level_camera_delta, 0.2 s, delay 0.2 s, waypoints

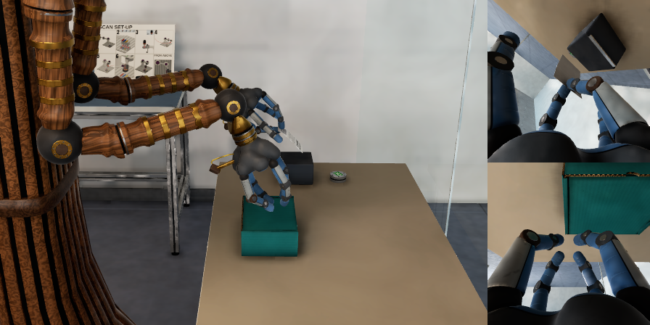R 85 738 1590, 42 91 -1, 65 -30 70, 34, tips 0 -27 179, 26 0 179, 0 27 179, -27 0 179. L 116 711 2100, 80 60 -5, -60 80 3, 0, tips 0 8 177, 116 0 177, 0 -7 178, -116 0 177. Base. Camera 1702, 0 37 93, 100 0 0

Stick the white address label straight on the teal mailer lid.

R500500500500500501501t500500500i500500500m500500500r500500500 L518484414502525511500t500493496i500500500m500513492r500500500 B500500500
